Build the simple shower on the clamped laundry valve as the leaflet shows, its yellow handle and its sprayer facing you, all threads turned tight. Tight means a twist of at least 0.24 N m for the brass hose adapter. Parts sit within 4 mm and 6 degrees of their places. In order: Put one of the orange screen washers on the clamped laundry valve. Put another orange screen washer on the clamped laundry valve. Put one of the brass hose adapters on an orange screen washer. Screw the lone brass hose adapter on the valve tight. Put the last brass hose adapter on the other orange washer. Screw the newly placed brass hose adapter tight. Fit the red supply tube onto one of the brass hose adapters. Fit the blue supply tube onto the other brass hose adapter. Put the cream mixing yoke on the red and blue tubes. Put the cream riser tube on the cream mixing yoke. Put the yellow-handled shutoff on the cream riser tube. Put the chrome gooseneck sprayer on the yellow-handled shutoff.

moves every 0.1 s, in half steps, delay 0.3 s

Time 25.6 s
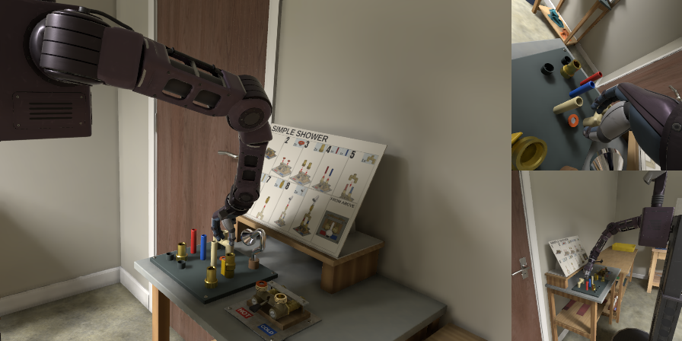C513 R485608519515598514431500572032t513517605i520561605m505562606r492534556l482532550e495511457

hold
hold
R498514500
R498528498
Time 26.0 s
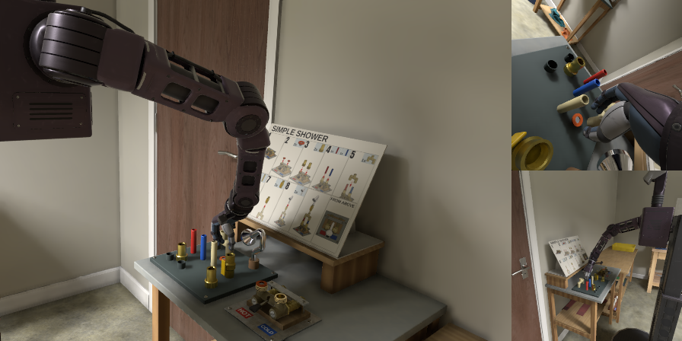C513 R485611519515598514431500572032t513517605i520561605m505562606r492534556l482532550e494514458

R496536497e487544490
R494532499502500500500
R496528497
R496522497
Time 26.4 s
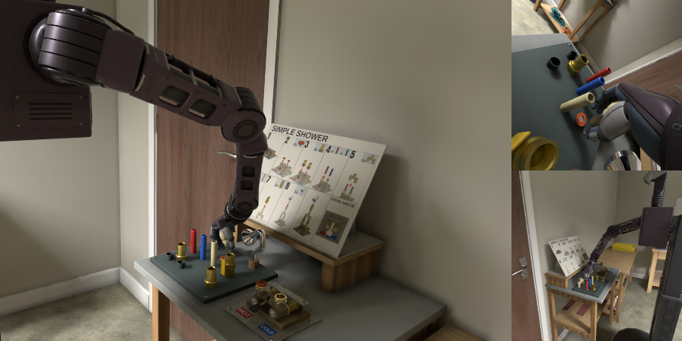C513 R485614518515598514431500572032t513517605i520561605m505562606r492534556l482532550e492517458

R496514499
R498508502
R498504500
R498502500
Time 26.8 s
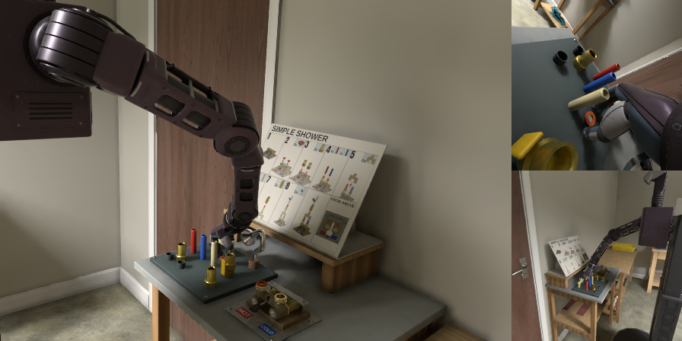C513 R485619518515598515431500572032t513517605i520561605m505562606r492534556l482532550e490524456

hold
hold
Rt500505500i500495500m500494500
hold
Rt500505500
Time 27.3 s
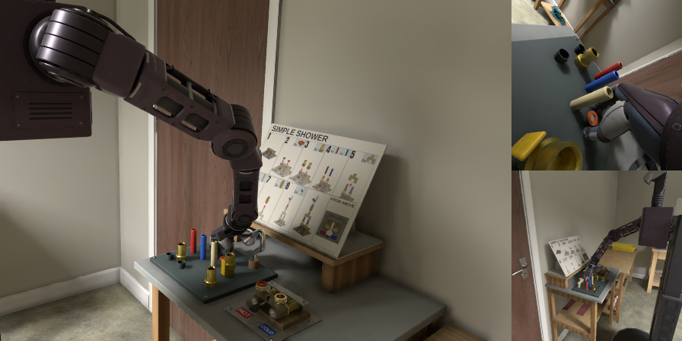C513 R485620518515598515431500572032t513517605i520561605m505562606r492534556l482532550e489525456

Rt500504499m500498499
R498498500t500507498i500497499m500496498r500500498l501501498
R498486500t500507498e511492492
R498470500i500497499r500500497e520478489
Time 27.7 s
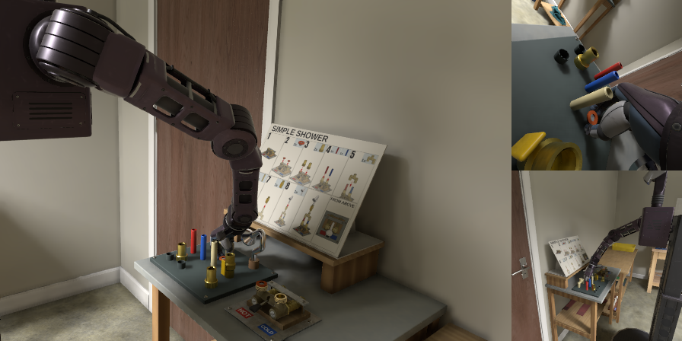C513 R485620518515598515431500572022t513522605i520557605m505556605r492534556l482532550e489525456

R498446500m500498500l500500498e532450491
R501426494r500500498e540430490
R512412472500506500500i500498500r500500498l500500498
R529412446500514500500m500498499r500500498l500500498
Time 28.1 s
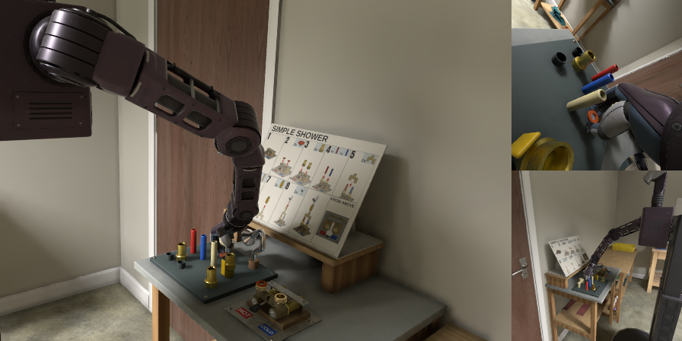C513 R485617518515598515431500572016t513526603i520555605m505554604r492534553l483533548e491524455

R543440416500520500500i499497500m500497499r500500498
R555474395500522500500r500501498l500501499
R560498386498522500500t500503500i500498500l500501499
R562506386498520500500t500502500i500499500m500499500
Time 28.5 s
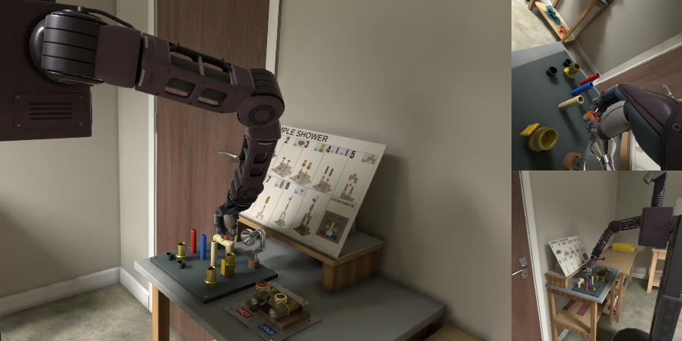C513 R489601511516598514435500576015t513527603i520554605m505553604r492534551l482533545e501508449

R560508386498520500500t500501500l500500501
R560510386500522500500r499500501
R560508386500522500500t500500501i501500500m500500501r500500502l500499502
R558508388500520500500r500500503l500499502
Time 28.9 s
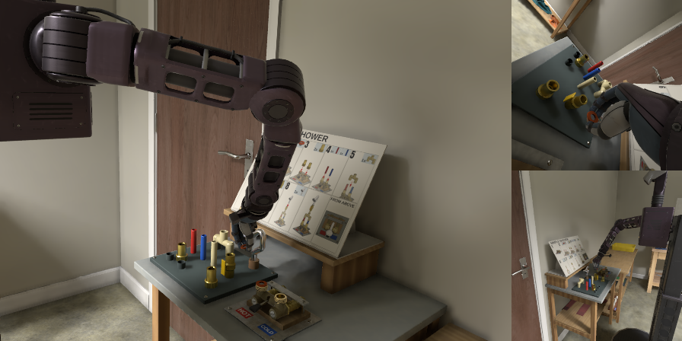C513 R501600489518598511447500585014t513526604i520554605m505553604r492535549l482534544e508504428

R555510395500520500500i500501500
R549514406498518500500i500499500m500498499r500500502l501500502
R536518435498512498500
R522520461498508498500
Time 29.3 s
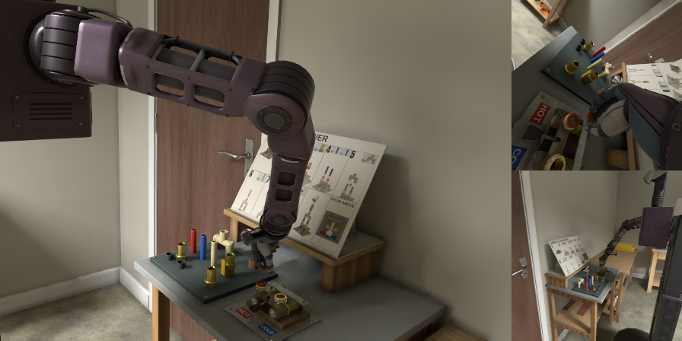C513 R512601466519598509460500592016t513525605i520554605m505554606r492534552l482533547e508505406

R509514483m500499500r500500501l500500501
R501504496500502500500
Rt501502499
hold
